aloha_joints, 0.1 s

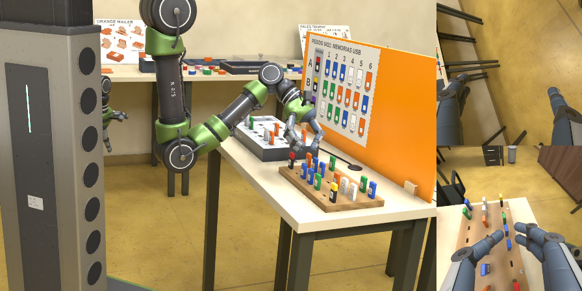R joints 44 -1 132 134 91 -26, 196 -582 871, -68 -38 -63, -55 83 9, 17, tips 0 -17 145, 12 17 146, -12 16 146. L joints 0 -8 119 0 -104 0, 510 221 700, 72 0 -69, -69 0 -72, 126, tips 0 75 145, 12 -74 147, -12 -74 147. Torso joints 458. Base. Camera -1029 -807 1263, 89 34 -31, 38 -93 5
[0.003, -0.148, 2.072, 0.003, -1.815, -0.003, 1.00, 0.000, 0.075, 0.145, 0.012, -0.074, 0.147, -0.012, -0.074, 0.147, 0.761, -0.021, 2.299, 2.345, 1.580, -0.461, 0.13, 0.000, -0.017, 0.145, 0.012, 0.017, 0.146, -0.012, 0.016, 0.146, 0.458, 0.000, 0.000, 0.000]

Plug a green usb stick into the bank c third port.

[0.002, -0.147, 2.071, 0.002, -1.815, -0.002, 1.00, 0.000, 0.075, 0.145, 0.012, -0.074, 0.147, -0.012, -0.074, 0.147, 0.957, -0.035, 2.277, 2.471, 1.456, -0.557, 0.13, 0.000, -0.018, 0.145, 0.012, 0.017, 0.146, -0.012, 0.017, 0.146, 0.458, 0.000, 0.000, 0.000]
